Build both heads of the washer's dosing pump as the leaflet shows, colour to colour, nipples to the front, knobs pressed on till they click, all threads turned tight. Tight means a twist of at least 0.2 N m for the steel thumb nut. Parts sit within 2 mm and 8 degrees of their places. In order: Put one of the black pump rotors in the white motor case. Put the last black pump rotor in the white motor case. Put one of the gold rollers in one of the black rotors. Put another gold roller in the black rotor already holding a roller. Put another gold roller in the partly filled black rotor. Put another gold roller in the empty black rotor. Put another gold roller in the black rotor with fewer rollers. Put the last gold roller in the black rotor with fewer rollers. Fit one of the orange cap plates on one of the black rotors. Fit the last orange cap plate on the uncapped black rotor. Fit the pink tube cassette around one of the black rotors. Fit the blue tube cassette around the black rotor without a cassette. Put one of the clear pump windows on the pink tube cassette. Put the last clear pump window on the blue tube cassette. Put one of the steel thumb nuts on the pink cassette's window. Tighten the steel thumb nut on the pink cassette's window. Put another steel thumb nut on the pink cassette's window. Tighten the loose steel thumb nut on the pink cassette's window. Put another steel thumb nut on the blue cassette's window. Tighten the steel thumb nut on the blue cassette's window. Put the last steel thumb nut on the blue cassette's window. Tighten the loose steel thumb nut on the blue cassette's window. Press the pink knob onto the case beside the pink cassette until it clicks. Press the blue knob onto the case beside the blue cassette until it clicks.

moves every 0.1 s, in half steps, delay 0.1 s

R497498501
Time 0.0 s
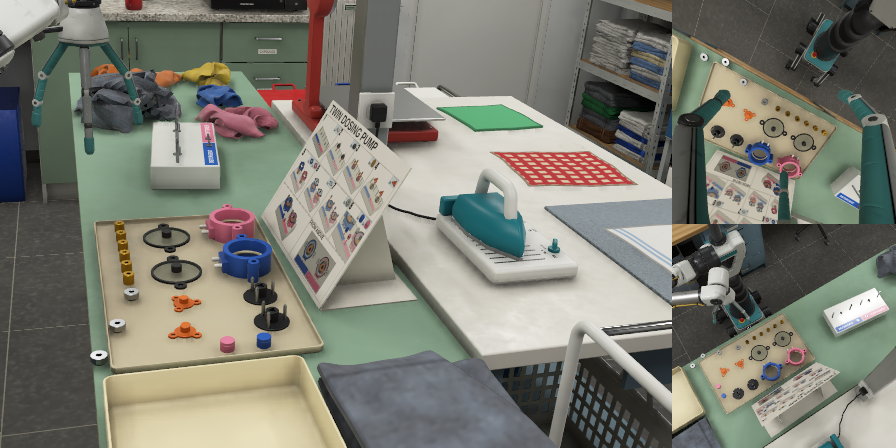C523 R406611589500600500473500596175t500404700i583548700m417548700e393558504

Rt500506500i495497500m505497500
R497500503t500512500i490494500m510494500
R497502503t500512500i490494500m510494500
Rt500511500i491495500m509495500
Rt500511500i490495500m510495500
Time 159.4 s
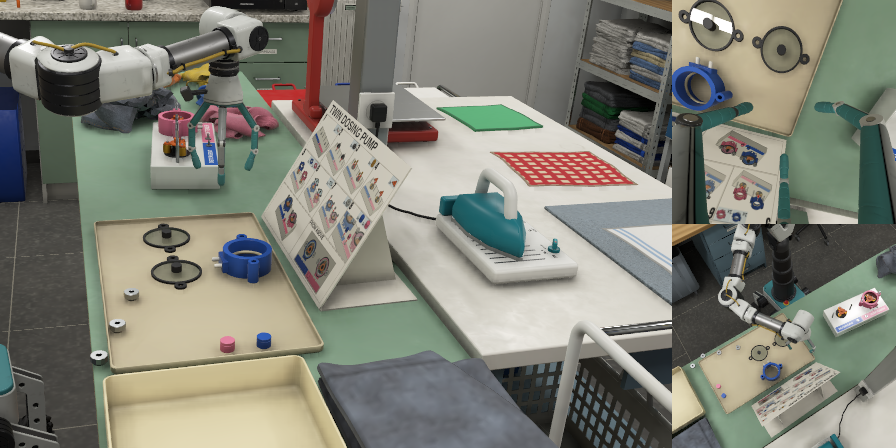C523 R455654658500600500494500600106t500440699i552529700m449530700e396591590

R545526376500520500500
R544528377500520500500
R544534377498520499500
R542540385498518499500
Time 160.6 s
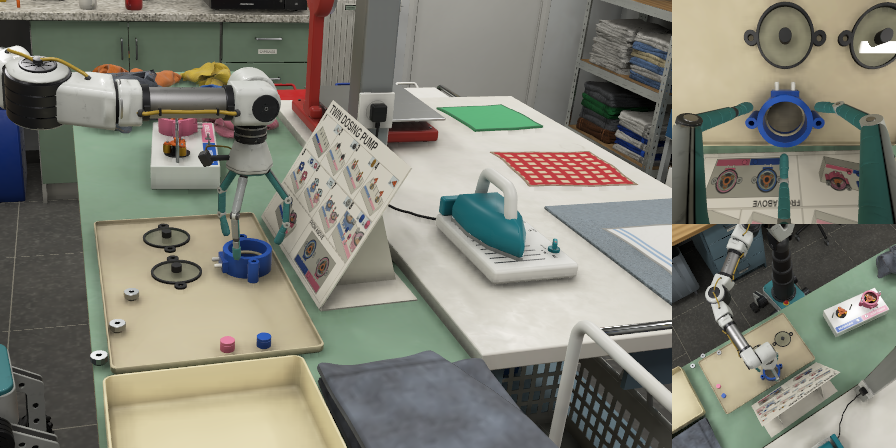C523 R471671616500600500522500598106t500440699i552529700m449530700e389593580

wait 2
R496496502
R495496504
hold
R496496502
hold
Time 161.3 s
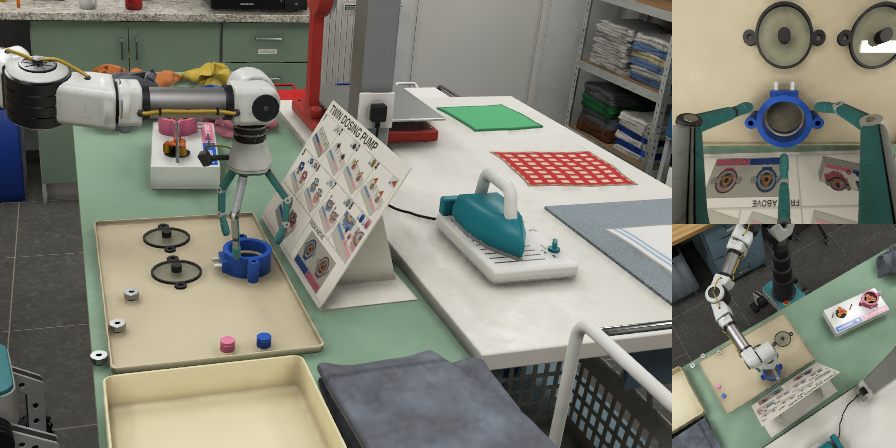C523 R471671617500600500522500598106t500440699i552529700m449530700e389593580

hold
R497510501
R499524502
R499530502
R499524502
R497512501
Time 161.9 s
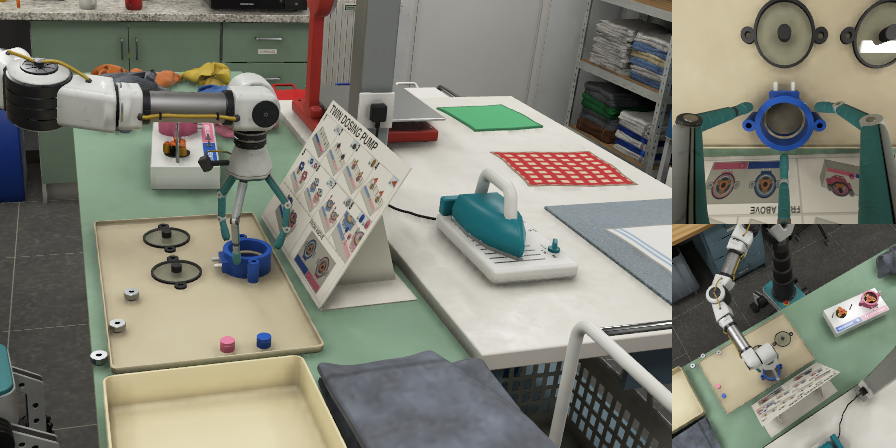C523 R471675617500600500522500598106t500440699i552529700m449530700e389595581

hold
hold
hold
Rt500504501i498499500m502499500
Rt500506501i496498500m503498500
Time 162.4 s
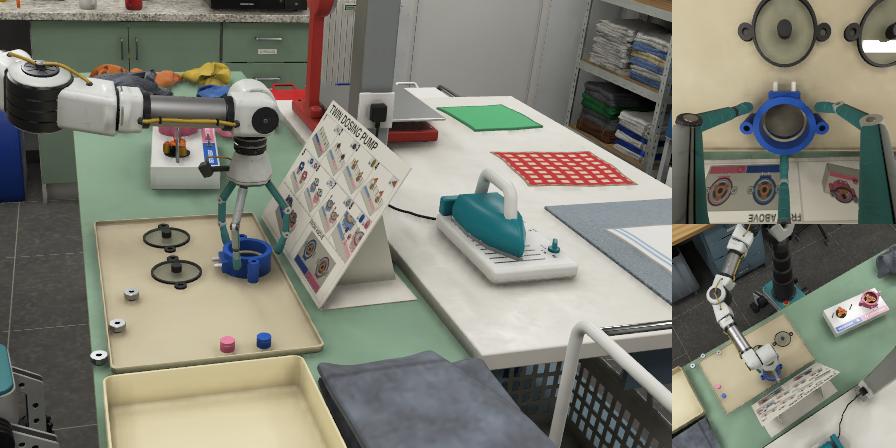C523 R471676617500600500522500598106t500440699i552529700m449530700e389595581

Rt500505500i496498500m503498500
Rt500504500i496498500m504498500
Rt500505500i496498500m504498500
Rt500505500i496498500m504498500
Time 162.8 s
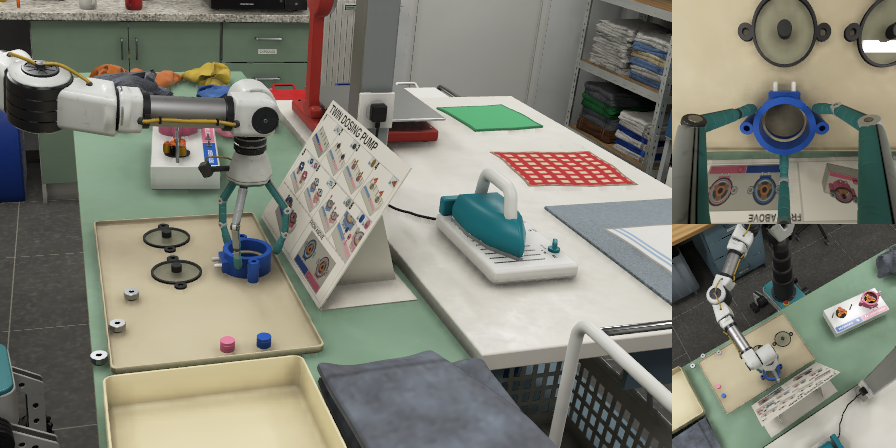C523 R471676617500600500522500598094t500447700i547527700m453527700e389595581

Rt500505500i496498500m504497500
Rt500501500i499499500m501499500
Rt500505499i493496499m506496499
Rt500509499i488493499m511493499
R496494502
R496476502500496500500
R495458504500490500500i490494499
R492444514500476500500
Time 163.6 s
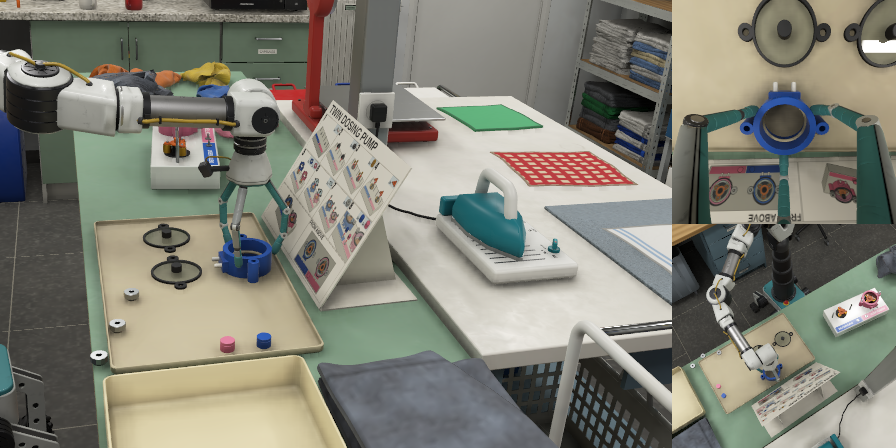C523 R471675617500600500521500598088t500451699i544526700m455526700e389594580

R485442526500464500500
R477448542500454500500
R473450554500452500500
R468456562500452500500
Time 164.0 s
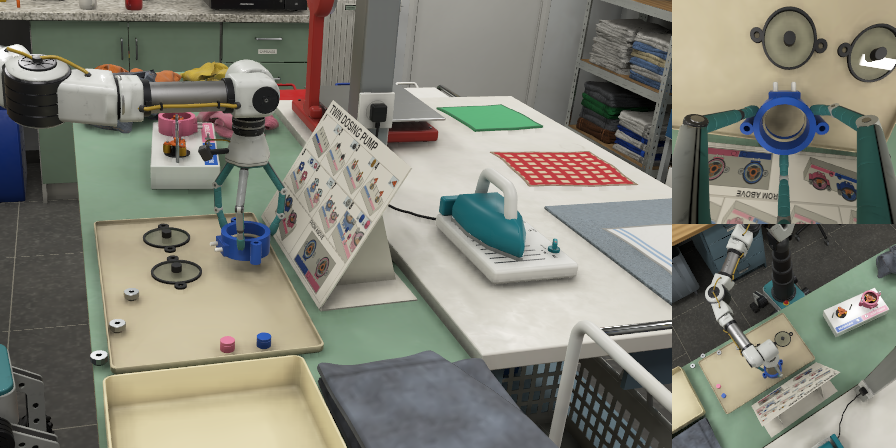C523 R469666621500600500500500600088t500451699i544526699m455526700e389592580

R468458567500452500500
R466462570500452500500
R466464570500452500500
R464468569499452502500m511495499
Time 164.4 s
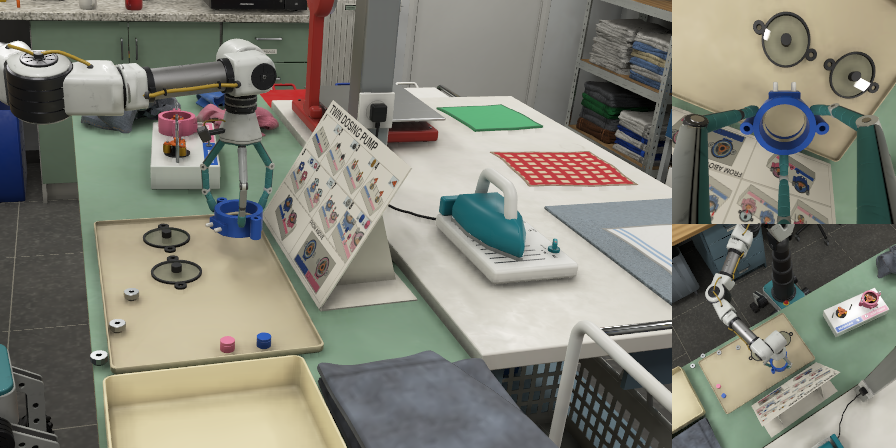C523 R464660632500600500472500596088t500451699i544526699m455526700e391591581

R464468569499452502500e511492516
R463470571500452500500
R465472572502452501500
R465472572502452501500
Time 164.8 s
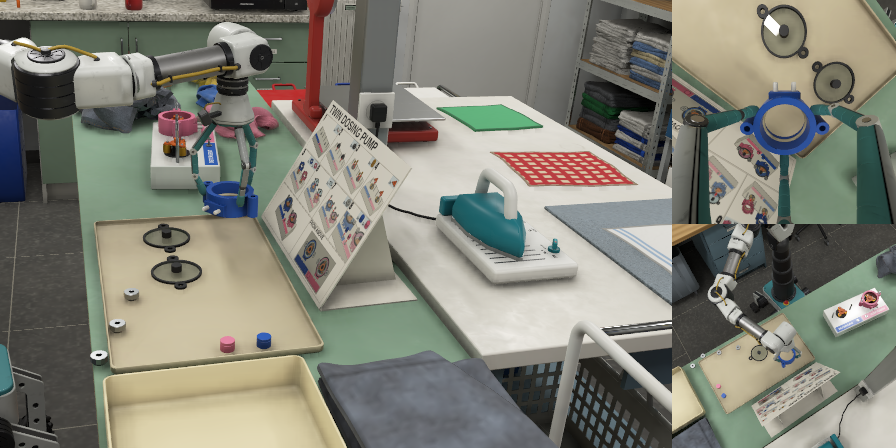C523 R459655644500600500446500584088t500451699i544526699m456526700e393589585

R465474572502452501500
R463474571500452500500
R463476571500452500500
R462476573500452500500
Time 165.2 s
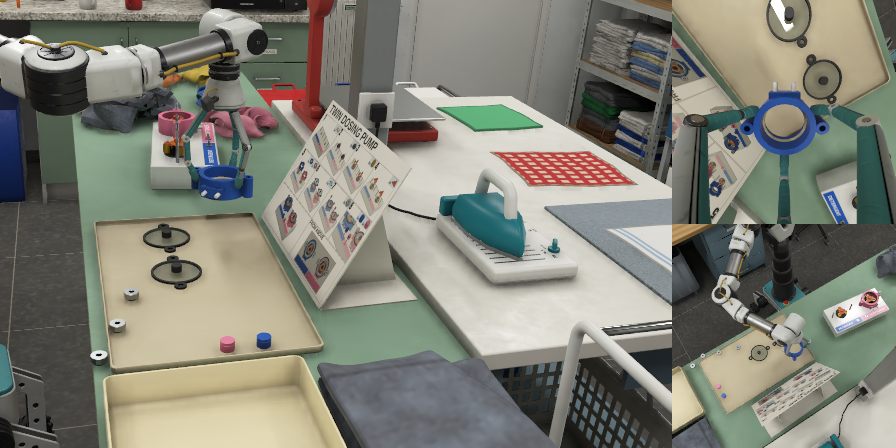C523 R453652656500600500425500566088t500451699i544526699m456526700e396589589

R464478574500452500500
R464478574500452500500
R465478572500452500500
R464478574500452500500
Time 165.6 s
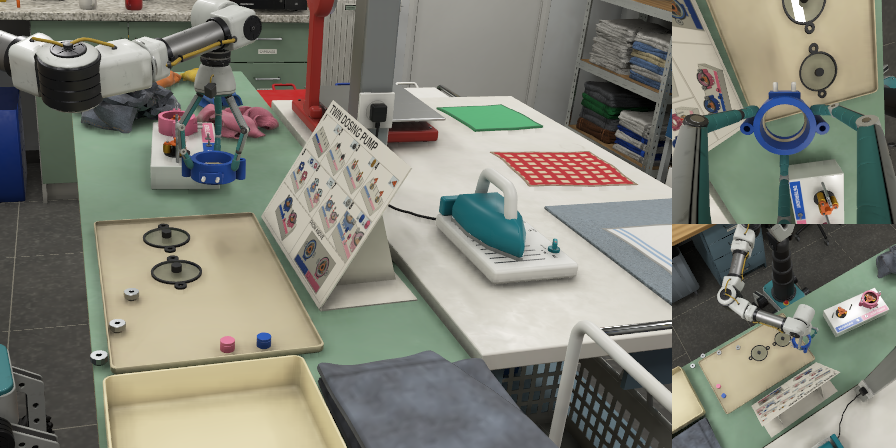C523 R447648668500600500409500542088t500451699i544526699m456526700e399589596

R462480573500452500500
R462480573500452500500
R464482574500452500500
R464482574500452500500
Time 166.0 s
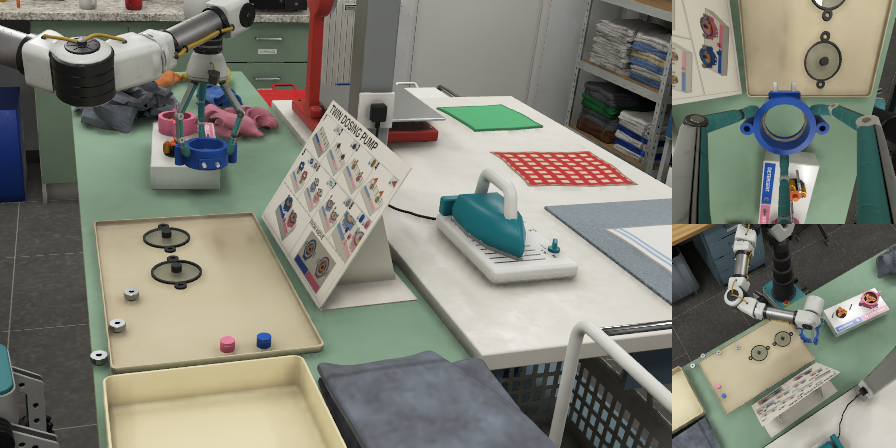C523 R442646680500600500401500515088t500451699i544526699m456526700e403589604

R464484574500452500500
R462484573500452500500
R462484573500452500500
R464484574500452500500
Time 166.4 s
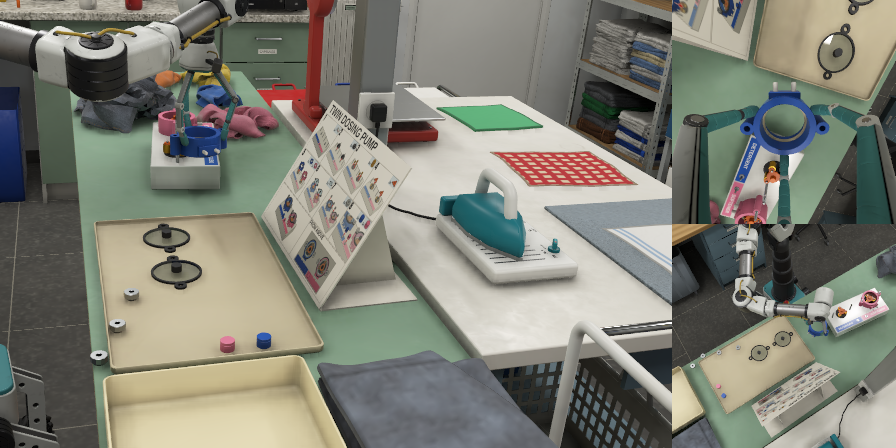C523 R436643693500600500401500486088t500451699i544526699m456526700e406588613

R464486574500452500500
R464488574502454501500
R462490573503454499500
R462490573501452498500
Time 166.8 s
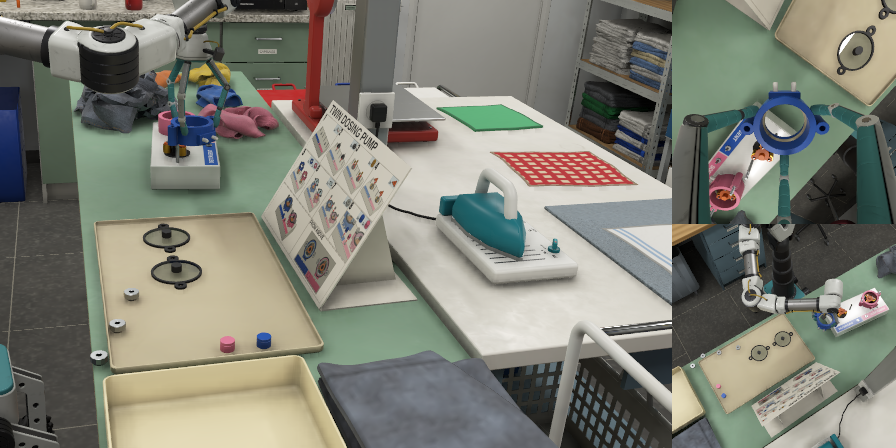C523 R430642705499600500409499459088t500451699i544526699m456526700e408588623

R461490574501452498500
R463492575500452500500
R464496574500452500500
R466502570500452500500
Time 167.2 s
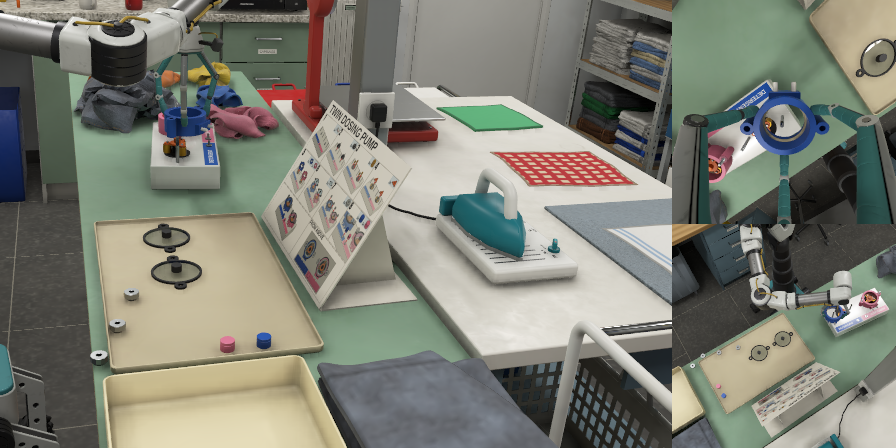C523 R424641718500600500424500435088t500451699i544526699m456526700e409587634

R466506566501452498500
R470510559501452498500
R474512548501452498500
R483516534500454500500
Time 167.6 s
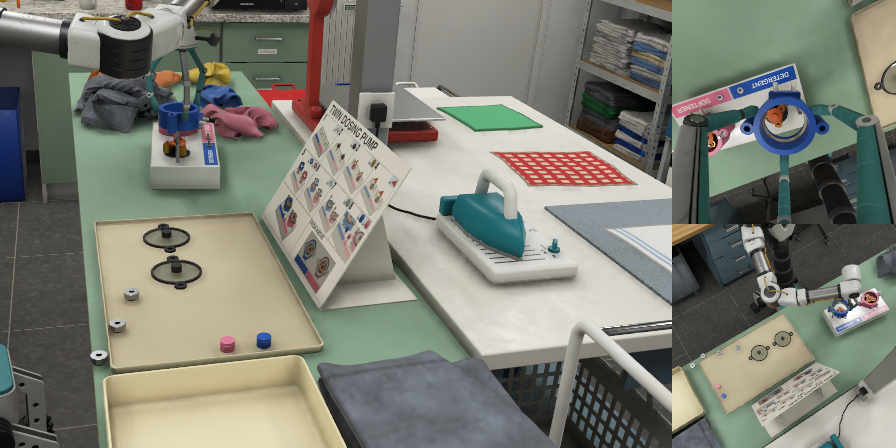C523 R419642729500600500445500416088t500451699i544526699m456526700e408587643

R489518519500458500500i489494499m510493499
R492514509500470500500
hold
hold
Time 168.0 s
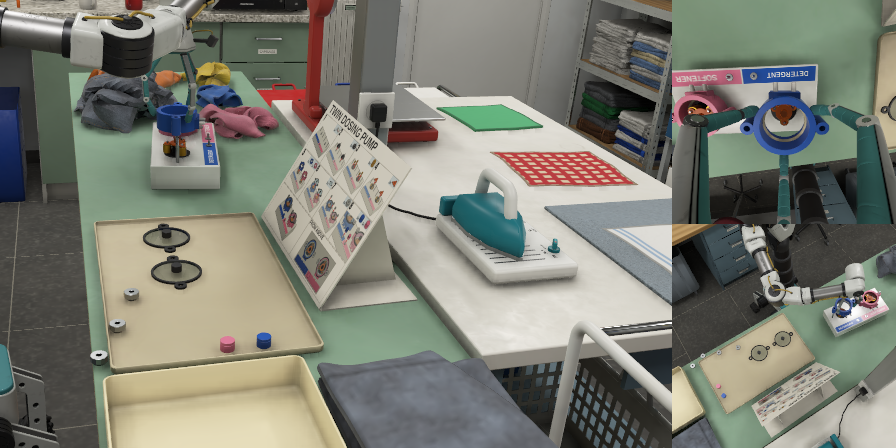C523 R418645732500600500465500406088t500451699i544526699m455526700e408588645

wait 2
R497498501
R497502501
R497506501
R497508501m511495499
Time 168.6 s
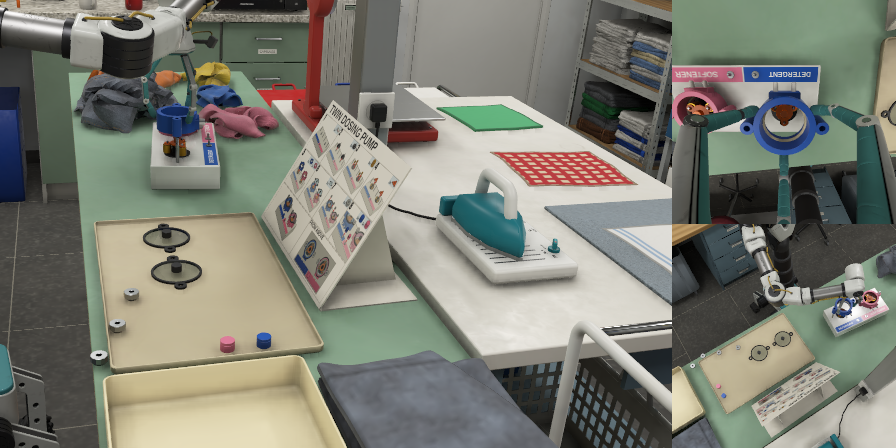C523 R418646732500600500466500406088t500451699i544526699m455526700e408588645

R497510501
R496508500
R496506500
hold
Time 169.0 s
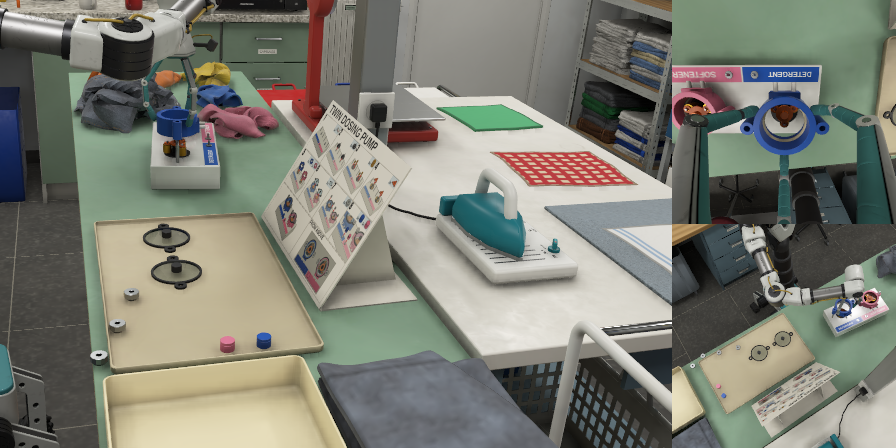C523 R418648732500600500466500406088t500451699i544526699m456526700e408589645

hold
hold
R497508501
R497522501
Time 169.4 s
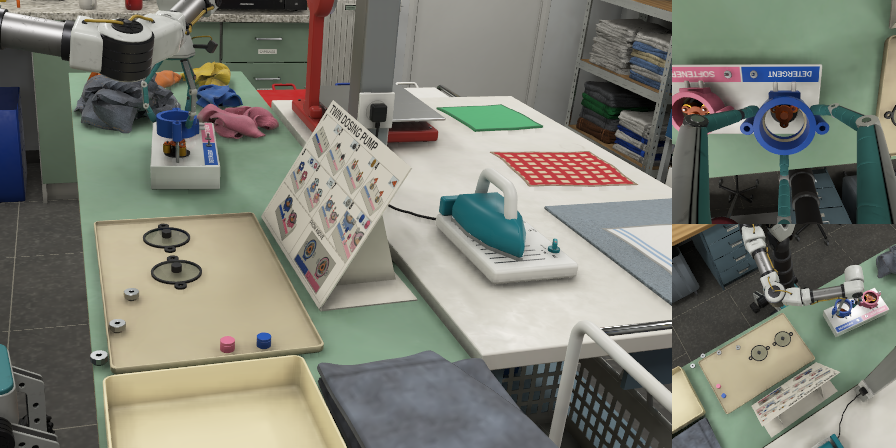C523 R418649732500600500466500406088t500451699i544526699m456526700e408589645

R497532501
R497534501
R497534501
R497544501
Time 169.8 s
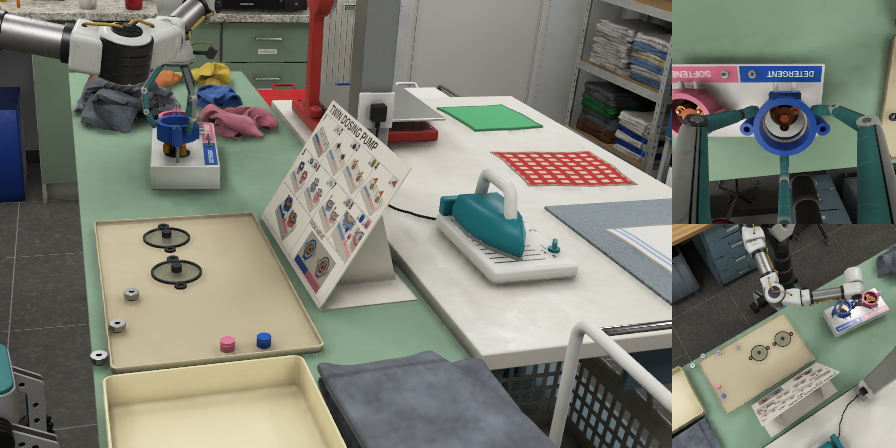C523 R418653732500600500466500406088t500451699i544526699m456526699e408592645

R497546501
R497544501
R497536501
R497528501
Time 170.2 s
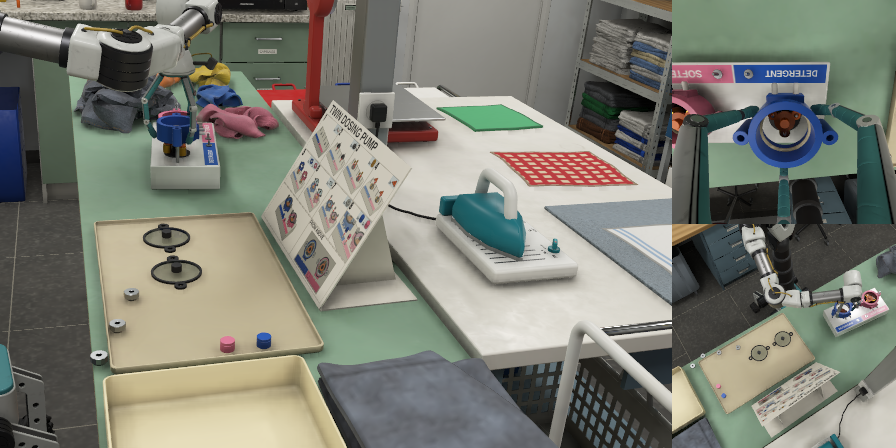C523 R418660732500600500466500406088t500451699i545526699m455525699e407595644

hold
hold
R496496500
Rm512496499
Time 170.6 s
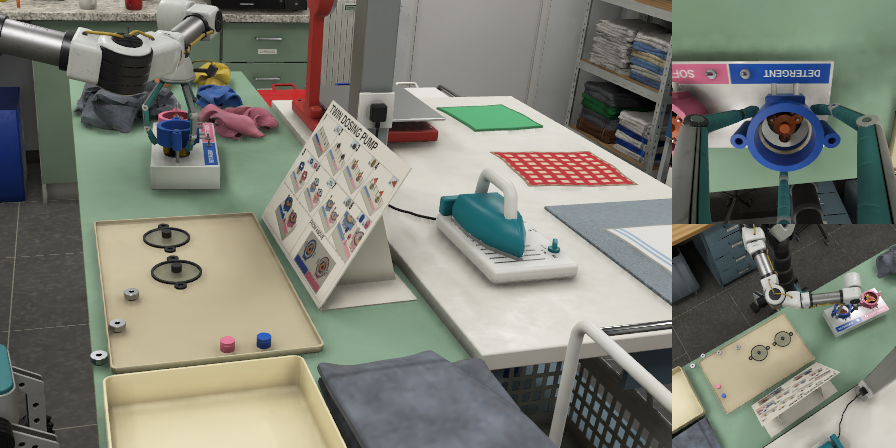C523 R418662732500600500466500406088t500451699i545525699m455525699e407596644

hold
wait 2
R496482500
R496470500
R497458501
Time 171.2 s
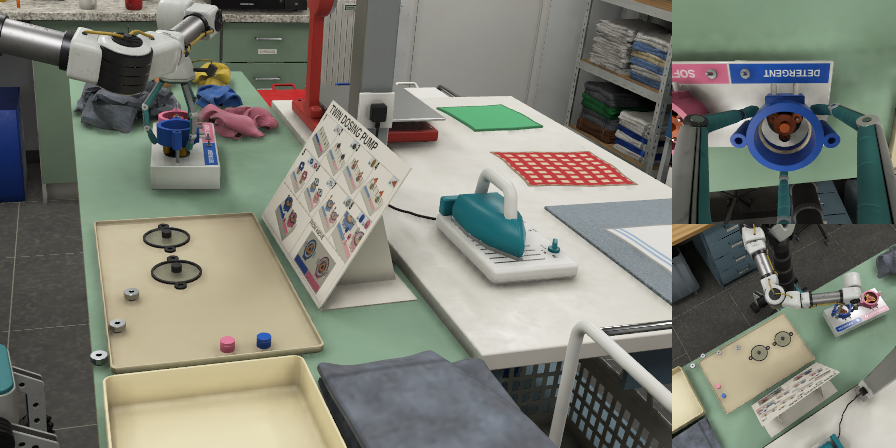C523 R418660732500600500466500406088t500451699i545525699m455525699e407595644

R497458501
R497458501
R497458501i488495499m512497499
R497456501
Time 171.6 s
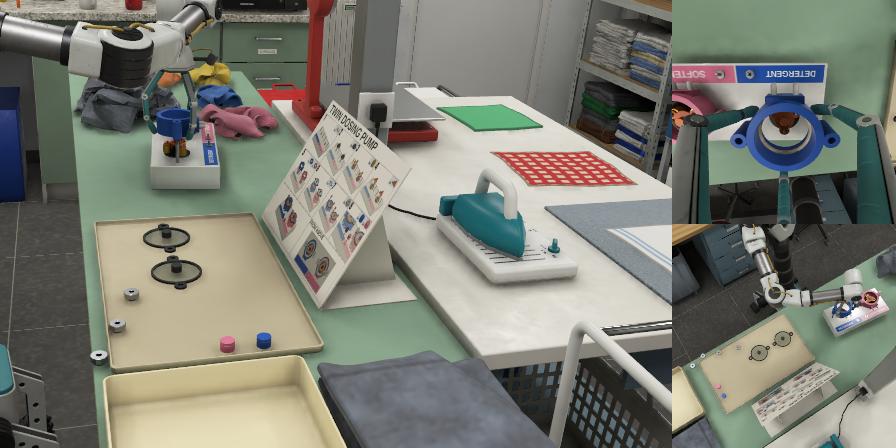C523 R418654732500600500466500406088t500452699i545525699m456526699e408592644

R496458500
R497458501
R497460501
R497470501
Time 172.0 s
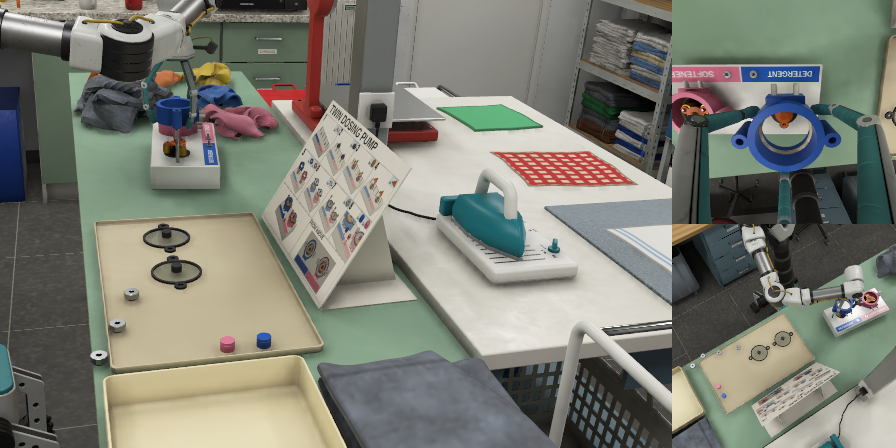C523 R418647732500600500466500406088t500452699i545526699m456527699e408589645

Rt500506499i487496499
hold
hold
R497508505500502500500
R499520506
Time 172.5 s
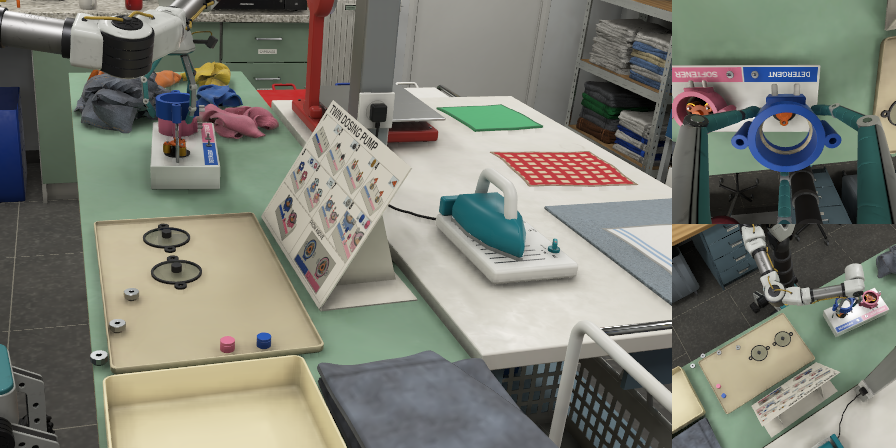C523 R418646732500600500466500406088t500452699i545527699m456527699e408588645

R499532506
R498536503
R497532501
R497522501
